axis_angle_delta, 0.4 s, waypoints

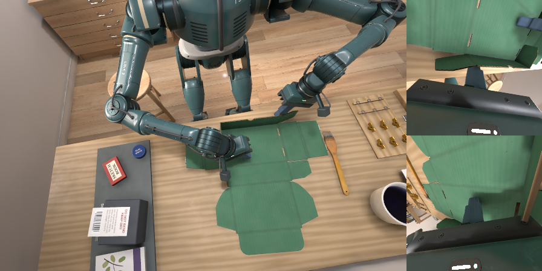R 490 21 16, 4 57 -82, 2 -82 -57, 0. L 377 157 53, 5 -42 -90, -2 -91 42, 0. Base. Camera 680 -102 680, -40 -2 -91, 16 98 -9

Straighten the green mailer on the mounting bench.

right position: 0.1 -0.6 -1.6; rotation: -0.92 0.40 -0.02 1.9; gripper: 0.0
left position: 6.7 -1.5 -0.8; rotation: 0.43 0.48 0.76 0.4; gripper: 0.0
base: 0.0 0.0 0.0
